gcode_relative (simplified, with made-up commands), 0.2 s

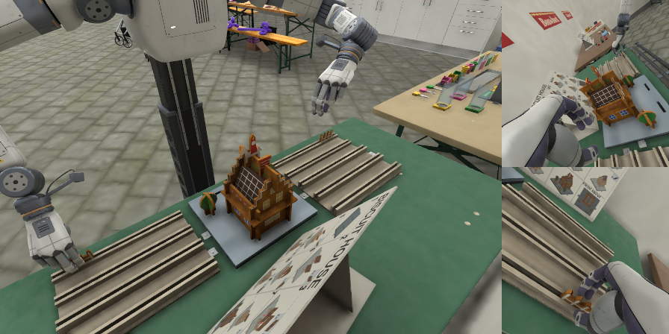R 340 -513 39, 1 0 -100, 100 0 1, 22, tips 15 28 124, 23 64 125, 7 65 125, -10 40 66, -22 39 59. L 477 199 274, 6 -22 -97, -26 94 -23, 31, tips 15 -24 124, 24 -70 125, 7 -70 125, -10 -40 66, -21 -39 60. Base. Camera 914 -356 618, -64 44 -63, 59 81 -4

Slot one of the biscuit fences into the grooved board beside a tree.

T1 G91 G1 X-0.1 Y0.2 Z-5.1 A0.0 B0.0 C0.0 S15.0
T1 M100 (thumb) 0.0 1.0 0.0
T1 M100 (index) 0.0 -3.2 0.0
T1 M100 (middle) 0.0 -2.5 0.0
T2 G91 G1 X0.0 Y0.0 Z0.0 A0.0 B0.0 C0.0 S31.4
